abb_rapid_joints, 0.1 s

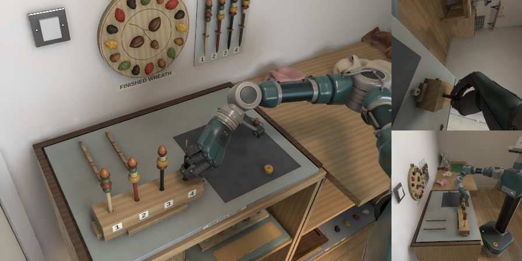R joints 76 68 -79 110 129 -46 -114, 515 -115 105, 62 41 -67, -52 86 4, 3, tips 15 37 124, 24 56 125, 6 54 125, -10 43 56, -22 42 51. Torso joints 578. Base. Camera 224 427 785, 33 -66 -67, -87 -49 5
MoveAbsJ [75.7,68.0,-78.7,110.1,128.9,-46.0,-114.4], vmax, fine, tool0;
g_MoveTo 2.7;
Set_thumb [14.9,37.0,124.0];
Set_index [23.9,55.8,125.1];
Set_middle [6.2,53.6,125.4];
Set_ring [-10.1,43.0,56.3];
Set_little [-21.9,41.9,51.4];
Set_torso [578.4];
Set_base [0.0,0.0,0.0];

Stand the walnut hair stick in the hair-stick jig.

MoveAbsJ [75.1,67.9,-78.7,110.0,128.7,-45.6,-114.8], vmax, fine, tool0;
g_MoveTo 2.3;
Set_thumb [14.9,36.0,124.0];
Set_index [23.9,56.8,125.1];
Set_middle [6.2,54.6,125.4];
Set_ring [-10.4,42.4,56.4];
Set_little [-21.6,41.9,51.6];
Set_base [0.0,-0.2,0.0];
